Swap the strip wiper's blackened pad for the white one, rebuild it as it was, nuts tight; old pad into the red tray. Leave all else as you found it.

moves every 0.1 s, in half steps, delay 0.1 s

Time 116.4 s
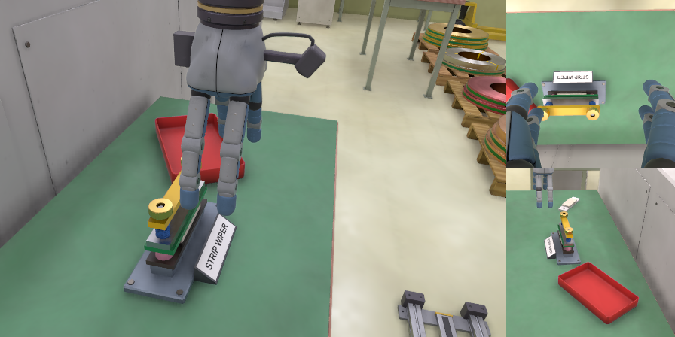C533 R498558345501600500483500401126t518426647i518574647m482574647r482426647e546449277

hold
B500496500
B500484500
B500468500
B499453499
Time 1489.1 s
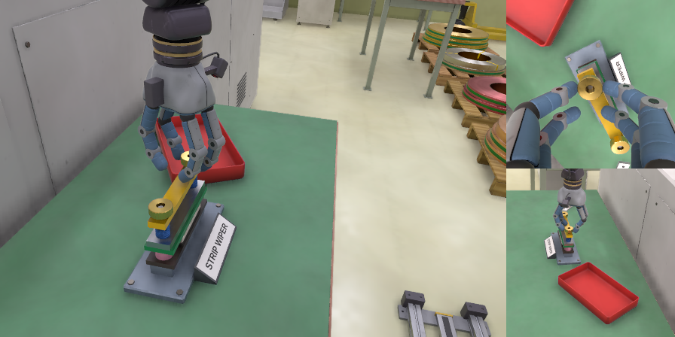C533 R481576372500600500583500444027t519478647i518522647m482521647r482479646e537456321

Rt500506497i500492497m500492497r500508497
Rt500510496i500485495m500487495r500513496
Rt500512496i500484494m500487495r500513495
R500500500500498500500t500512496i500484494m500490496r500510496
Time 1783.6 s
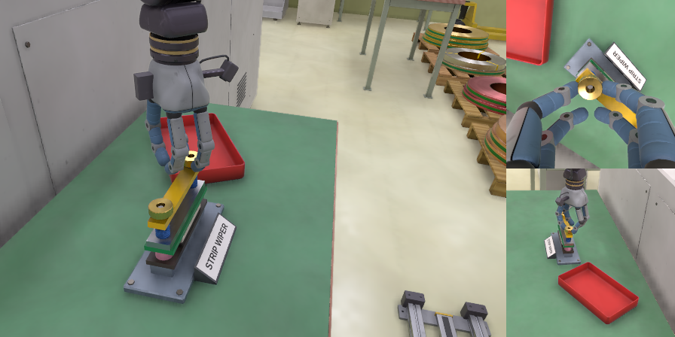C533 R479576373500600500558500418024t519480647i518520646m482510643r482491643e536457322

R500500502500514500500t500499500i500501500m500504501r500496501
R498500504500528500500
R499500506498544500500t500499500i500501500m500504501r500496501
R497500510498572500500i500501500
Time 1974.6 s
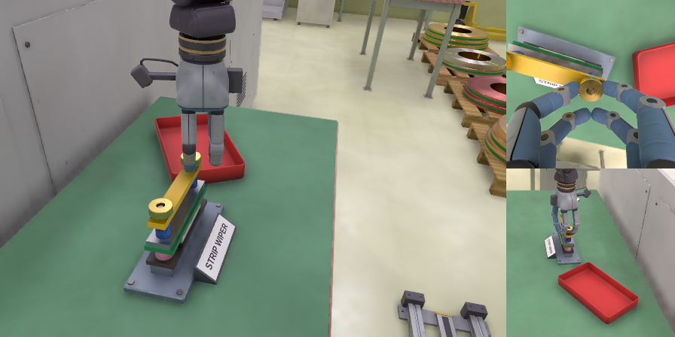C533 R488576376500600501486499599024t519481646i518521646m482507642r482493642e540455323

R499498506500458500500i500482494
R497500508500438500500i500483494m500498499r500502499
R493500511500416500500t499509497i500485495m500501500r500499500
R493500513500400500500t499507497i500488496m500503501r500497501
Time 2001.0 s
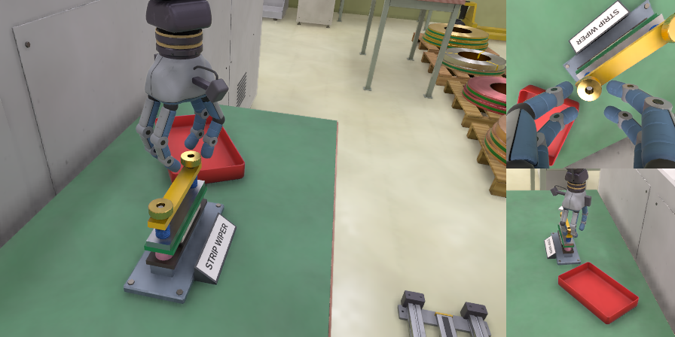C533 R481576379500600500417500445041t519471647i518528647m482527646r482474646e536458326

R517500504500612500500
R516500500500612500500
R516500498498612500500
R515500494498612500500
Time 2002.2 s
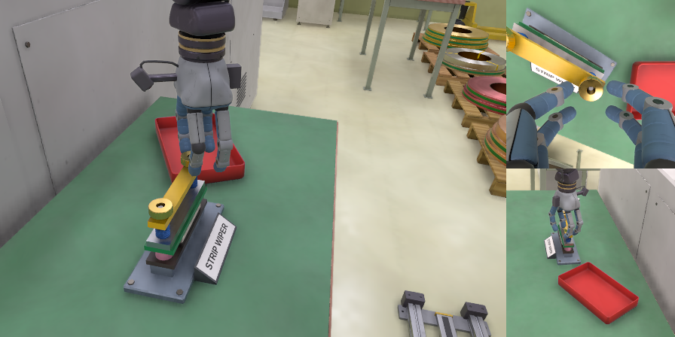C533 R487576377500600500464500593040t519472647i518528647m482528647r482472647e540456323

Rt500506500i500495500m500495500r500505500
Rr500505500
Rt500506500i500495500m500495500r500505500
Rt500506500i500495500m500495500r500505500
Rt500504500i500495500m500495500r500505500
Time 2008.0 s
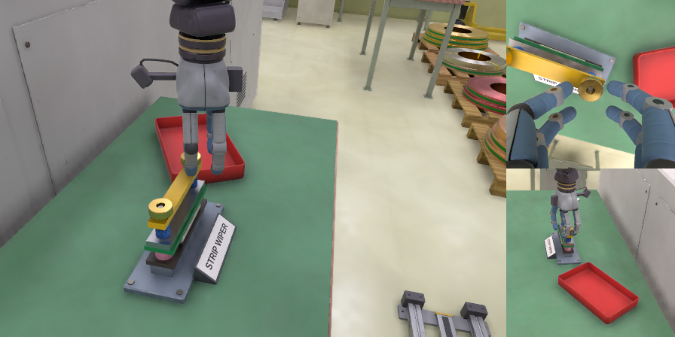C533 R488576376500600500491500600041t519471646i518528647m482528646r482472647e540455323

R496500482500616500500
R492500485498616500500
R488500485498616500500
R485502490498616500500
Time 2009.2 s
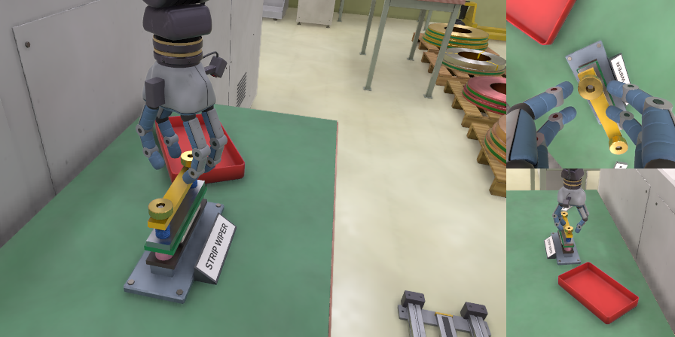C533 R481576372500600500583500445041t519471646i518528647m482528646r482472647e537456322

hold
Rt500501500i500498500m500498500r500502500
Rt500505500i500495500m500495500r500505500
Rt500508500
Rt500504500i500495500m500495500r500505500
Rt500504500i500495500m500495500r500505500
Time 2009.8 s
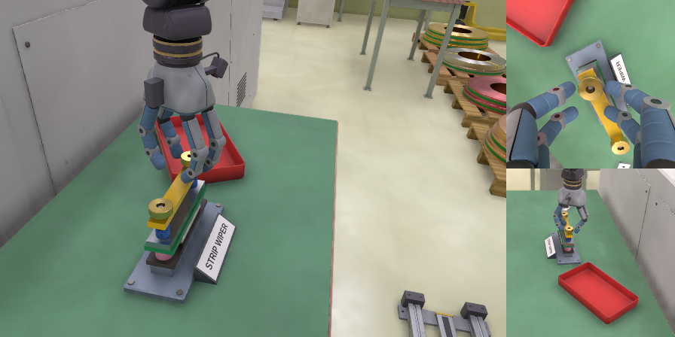C533 R481576372500600500583500444031t519477646i518524647m482524646r482477647e537456322

Rt500504500i500495500m500495500r500505500
Rt500502499i500497499m500498499r500503499
Rt500506498i500491497m500493497r500507497
Rt500510496i500485494m500487495r500512495
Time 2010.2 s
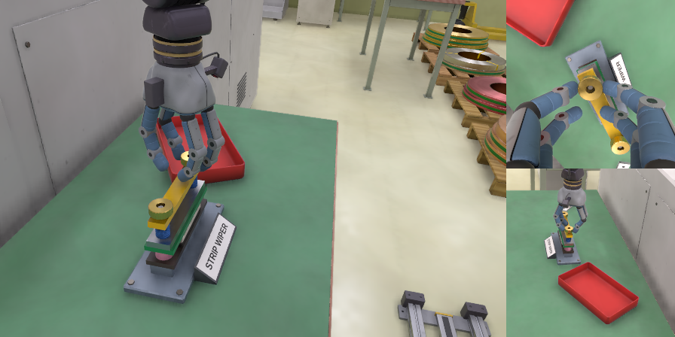C533 R481576372500600500583500444027t519479646i518522647m482519646r482481646e537456322

Rt500511496i500484494m500487495r500513495
R500500500500498500500t500512496i500483494m500490496r500510496
R502498500500490500500m500494498r500506498
R504498498500478500500m500497500r500503500
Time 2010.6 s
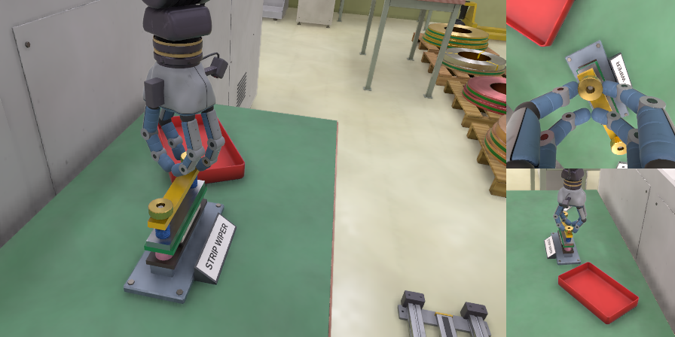C533 R481577372500600500583500445024t519480646i518520646m482507641r482493641e537456322

R506498497500460500500
R510500497500438500500
R514500496500414500500
R516498498502394500500
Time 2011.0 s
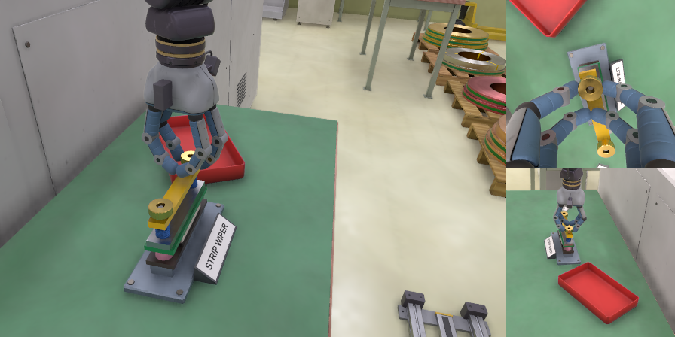C533 R482577372500600500595500469024t519480646i518520646m482507642r482493642e537456321

R516498502502384500500
R517500504500380500500
R515500510500380502500
R513500511500380500500
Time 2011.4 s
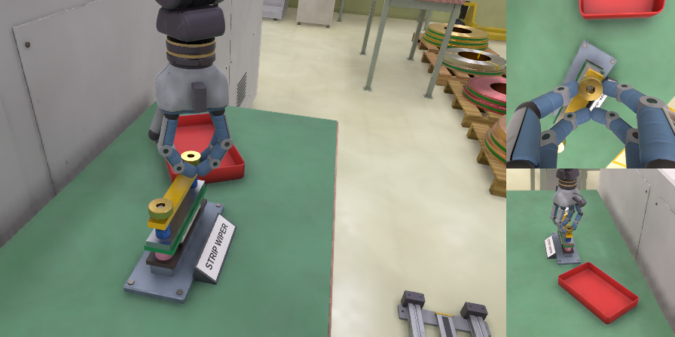C533 R486576372500600500585500553024t520480646i518520646m482507642r482494642e540455321

R510500515502382500500
R506500515502382500500t499510497i501484495m500499499r500501499
R506500515500380500500i501485495
R500500518500380500500t499509497i501485495
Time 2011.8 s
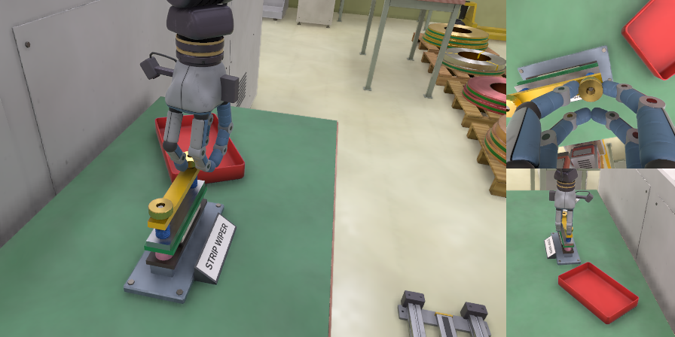C533 R488576375500600500519500598024t520481646i518521646m482507642r482493642e540455322

R500500516500380500500i501485495m500500501r500501500
R496500517500380500500i501487496m500501501r500499501
R490500515502380500500t499508498i501487496
R489500513502382500500i501488496
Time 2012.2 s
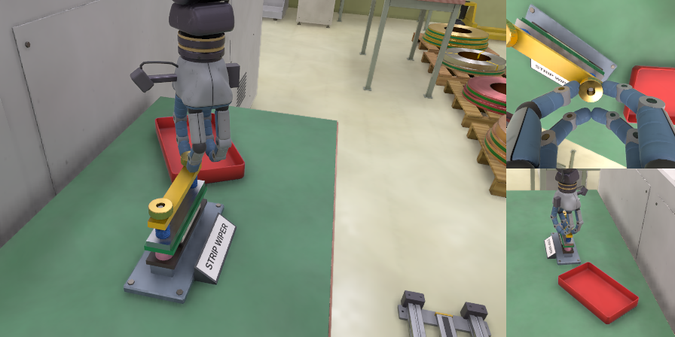C533 R486576378500600500440500580024t519481646i518520646m482508643r482493643e539456324

R487500510500382500500t499506498i501490497m500503501r500497501
R483500508500380500500i501490497
R482500504502380502500t499505498i501492498m500504501r500496501
R482500498502380502500t499505498i501493498m500504501r500496501
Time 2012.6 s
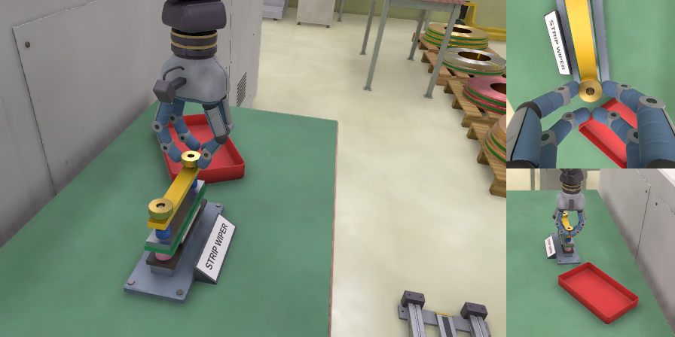C533 R484576380500600500401500510025t519480647i518520646m482510644r482490643e537458326

R484498498502382500500t499508497i501491497m500500499r500500499
R483500494500382500500t499510496i501486495m500495498r500505498
R485500490500382500500t499512496i501484494m500492497r500508497
R486500485500380500500t500510497i501486496m500496499r500504499
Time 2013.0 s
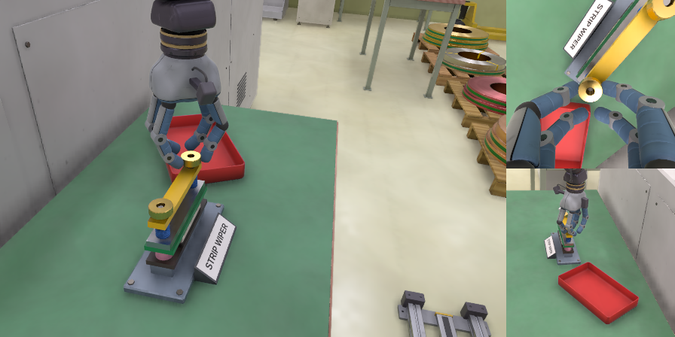C533 R480576379500600500425500434024t519480646i518520646m482510643r482491643e536458326

R492498483502380500500t500511496i501485495m500497499r500502499
R492498483502382502500t499512496i501485495r500502499
R498500482500382502500t499511496i502486495
R498500482500384502500i502487495m500499500r500501500
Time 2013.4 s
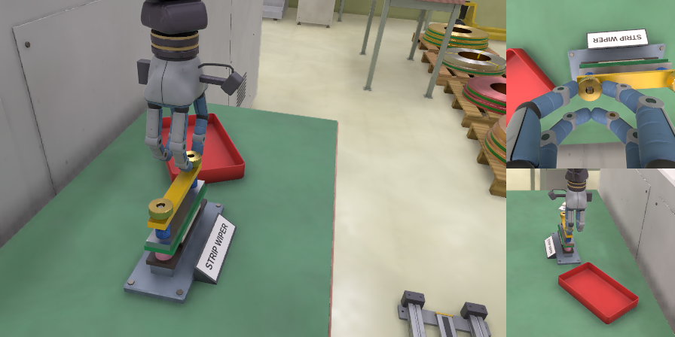C533 R479576376500600500498500400024t519479646i518519646m482507642r482493642e535458324

R500500484500404500500t499510496i502488496m500501500r500500501
R505500489502428500500i502488496
R507500495500460500500i502488496
R504500500500484500500i502487496m500499500
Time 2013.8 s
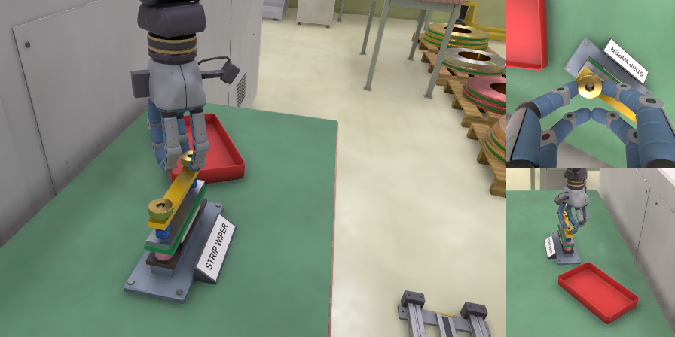C533 R479576373500600500556500417024t519480646i518520646m482508642r482493643e536457322

R502500500t500511497i502486496r500501499
Rt500511496i502486495m500498499r500502498
Rt500508497i501489496r500501499
R500500500500506500500t500503499i500497499m500499500
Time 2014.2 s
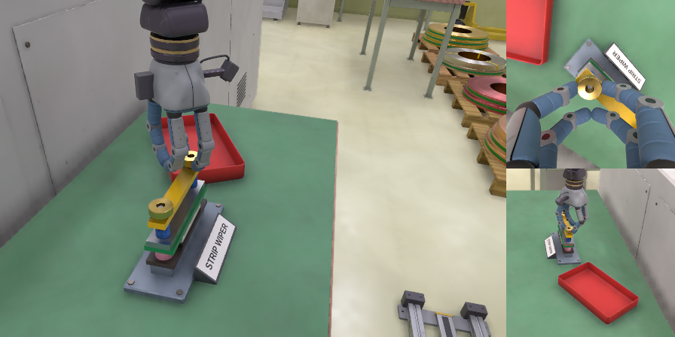C533 R480576373500600500558500419024t519479646i518519646m482507642r482493642e536457322

R498500502500514500500t500500499i500501500m500501500r500499501
R498500504500528500500t500500499r500499501
R497500506500544500500t500499500i500501500m500502500r500498501
R497500510500574500500i500501500m500502500r500498500
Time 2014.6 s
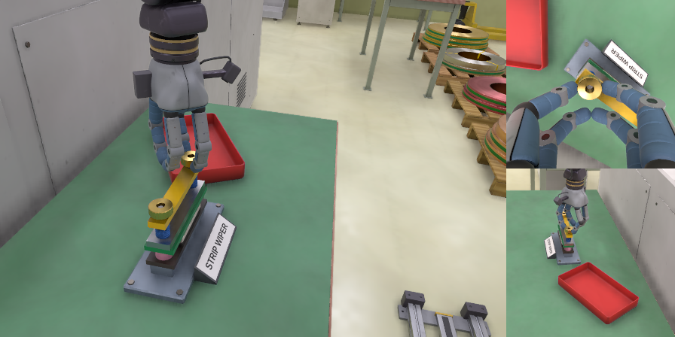C533 R479576374500600500542500409028t519477646i518521647m482508642r482492643e536457323

R498500514498598500500t500498500i500503500m500504501r500496500
R500500518498610500500t500494500i500507500m500511502r500489502
R502500518498612500500t500492500i500506500m500515503r500484503
R506502515500614498500t500495500m500514503r500485503
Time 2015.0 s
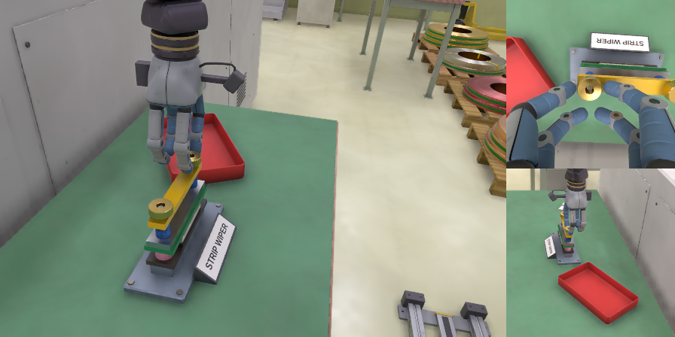C533 R479576377500600500471500404038t519472646i518527647m482517644r482483645e535458324

R510502515500614498500t500499500m500510502r500490502
R512500513500614500500t500502500r500494501
R513498511500614500500m500503501
R515500506498614500500
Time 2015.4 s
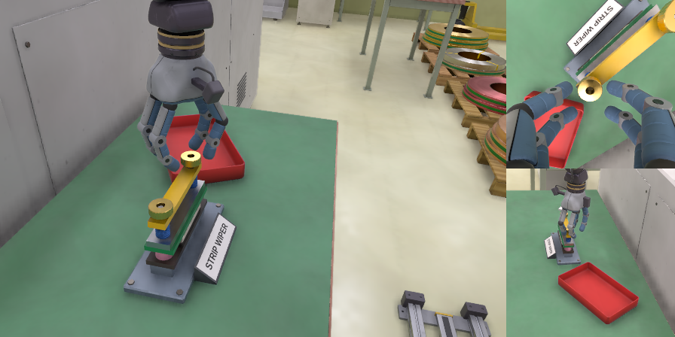C533 R481576380500600500411500454040t519472646i518528647m482527646r482473646e536458326

R517502504498614500500
R518500500500614500500
R518500496500614500500
R515500494498614500500
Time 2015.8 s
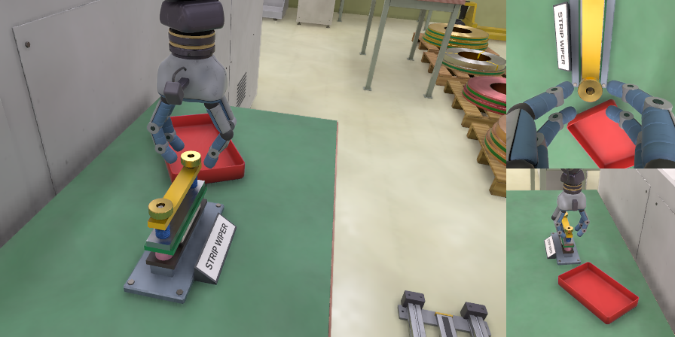C533 R485576380500600500405500532040t519472646i518528647m482528647r482472646e538457325

R515500492498614500500
R513500488500614500500
R509500487500606500500
R505500489498568500500
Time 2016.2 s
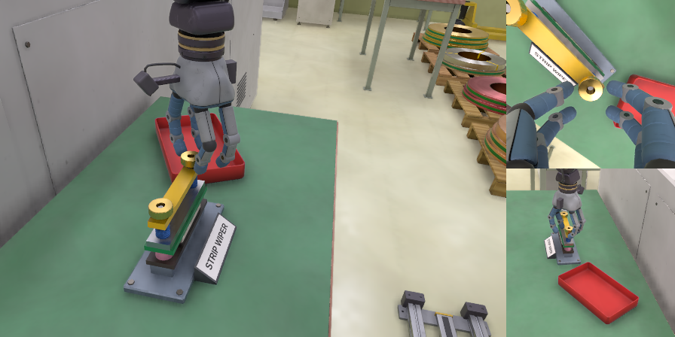C533 R487576378500600500455499589040t519472646i518528647m482528647r482472646e540456324

R502500496498528500500
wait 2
Rt500501500i500498500m500498500r500502500
Rt500505500i500495500m500495500r500505500
Rt500508500
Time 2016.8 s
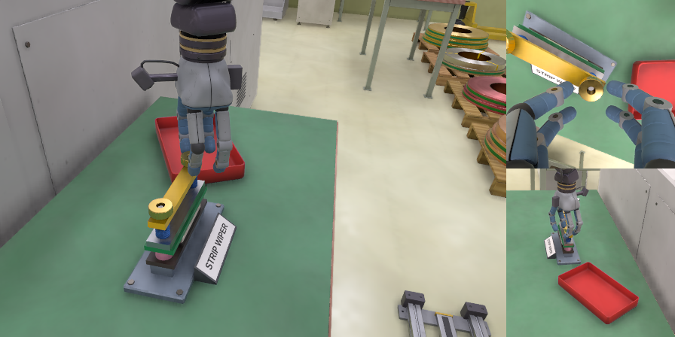C533 R488576377499600500466500594040t519472646i518528647m482528647r482473646e540456324

Rt500504500i500495500m500495500r500505500
Rt500504500i500495500m500495500r500505500
Rt500504500i500495500m500495500r500505500
Rt500503500i500495499m500496499r500503499
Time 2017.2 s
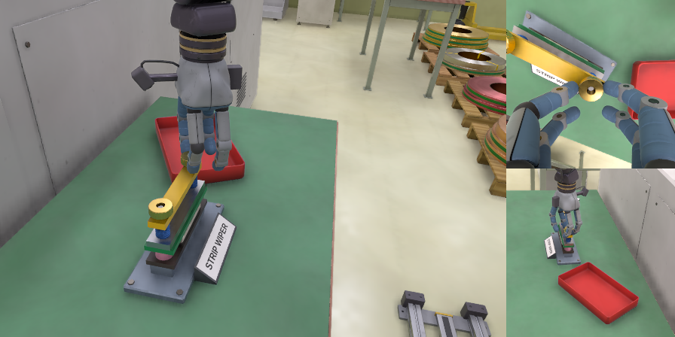C533 R487576377499600500466500594028t519479646i518523647m482521647r482479646e540456324

Rt500506498i500490496m500492497r500507497
Rt500507497i500488495m500491496r500509496
R500500502500490500500t500510497i500486496m500490497r500510497
R498500504502478500500i500486496
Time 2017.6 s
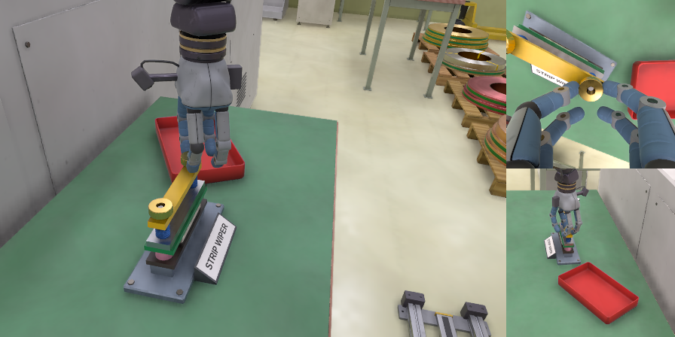C533 R487576377499600500466500594025t519480646i518521646m482513644r482487644e540456324

R497498506502458500500
R495498509500440500500i500486496
R491500511500414500500t499509497i500487496
R489500511502394500500t499507498i500491498m500504502r500496502
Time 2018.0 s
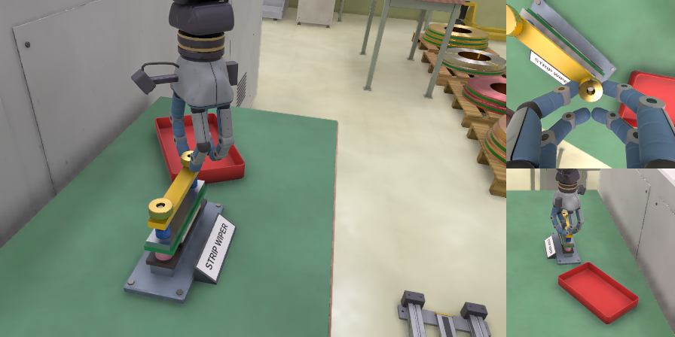C533 R487576378500600500443500582024t519480647i518520646m482508643r482492642e539456324

R485500508502384500500
R485500508502382500500t499506498i500492498m500504501
R482500502500382500500t499505498i500493498m500504501r500496501
R482500500500382500500t499504498i500495498m500504501r500496501
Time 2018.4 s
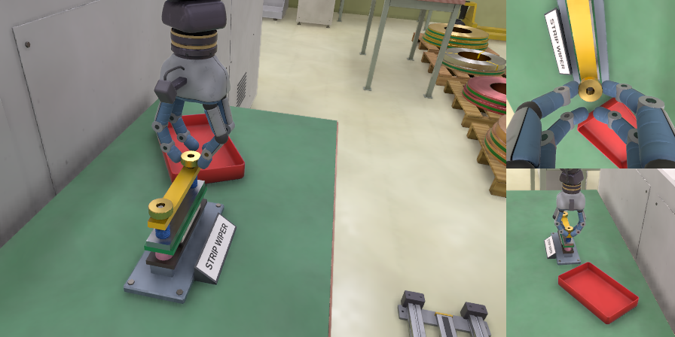C533 R484576380500600500400500509025t519480647i518521647m482512644r482488644e537458326

R482500498502382502500
R483500492502382502500t500507498i500493498m500500499r500500499
R484498488502382500500t500508498i500491498m500497499r500503499
R488500485500382500500t500510497i500489497m500495498r500505498
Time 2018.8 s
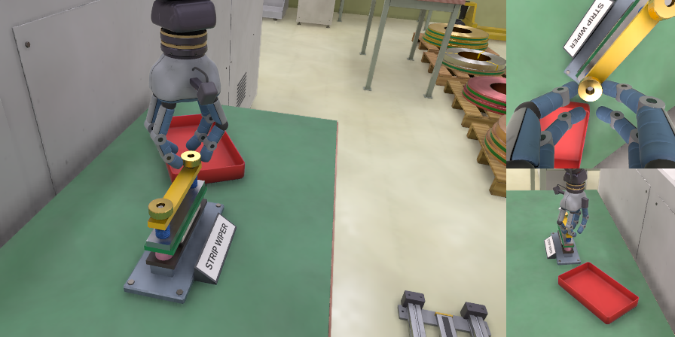C533 R480576379500600500426500433025t519479647i518520646m482514645r482486644e536458325

R492500485500384500500t499511496i500488496m500494498r500506498
R492500485500384502500t499513496i500487496m500494498r500506498
R498500482502382500500t499511496i500489496m500498499r500503499
R500500482502386500500i500487496m500498500
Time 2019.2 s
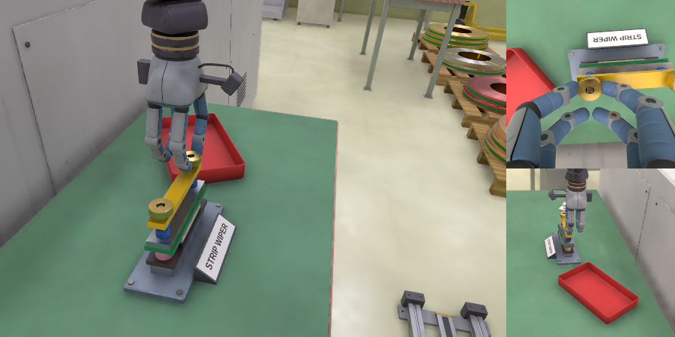C533 R479576376500600500498500400024t519480647i518520647m482508643r482492642e535458324

R504500483500404500500t499508497i500490497m500502501r500498501
R505500487500428500500t499506498i500493498m500505502r500495502
R501500494500460500500t499507498r500496502
Ri500494498r500496501
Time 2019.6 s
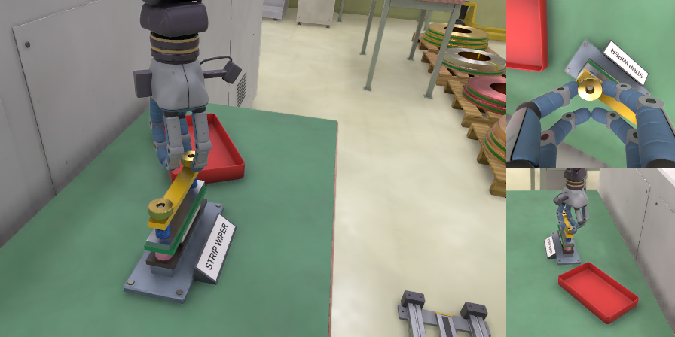C533 R479576373500600500556500417025t518479647i518520647m482510644r482490644e536457322

Rt500508497i500492497m500501500r500499500
Rt500509497i500489497m500497499r500502499
Rt500508498i500491498r500503499
R500500500500506500500t500502499i500497499m500499500r500501500
R500500500500514500500t500499500i500501500m500502501r500498501
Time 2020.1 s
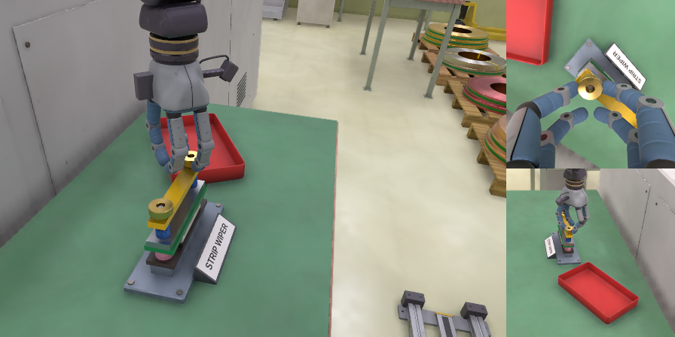C533 R479576373500600500557500418025t519480647i518520647m482510644r482490643e536457322

R498500502500528500500m500503501r500497501
R497500506500544500500t500499500i500501500m500503501r500497501
R497500512500574500500i500502500m500503500r500497500
R498500516498598500500t500497500i500504500m500504500r500496500
